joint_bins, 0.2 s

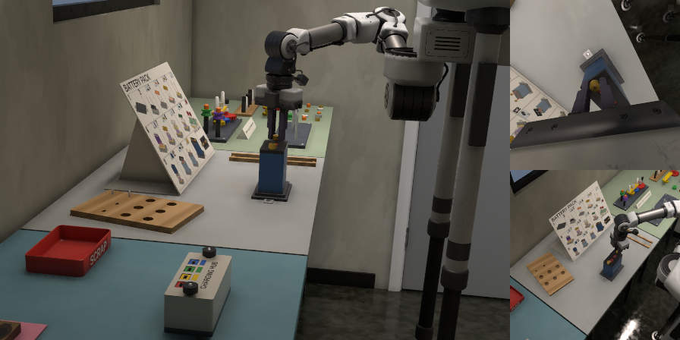R joints 87 110 -80 136 -69 82 164, 551 -80 139, 0 0 -100, -92 40 0, 18. Torso joints 589. Base. Camera 381 1662 548, 12 -95 -28, -99 -14 4

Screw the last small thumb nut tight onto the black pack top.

128 128 128 128 128 128 127 64 128 128 128 128
